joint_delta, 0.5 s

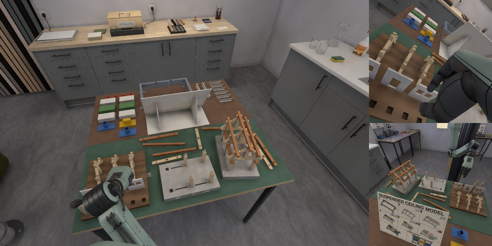R joints -92 4 125 -26 -96 32, 145 467 150, 3 3 -100, 66 75 5, 14, tips 20 33 148, 20 79 150, 8 53 89, -13 48 79. Torso joints 751. Base. Head 44 45. Camera 88 57 863, 50 49 -71, 70 -71 0

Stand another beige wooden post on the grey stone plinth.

R371594380441473604500t500500500i500500500m500500500r500500500 B500500500
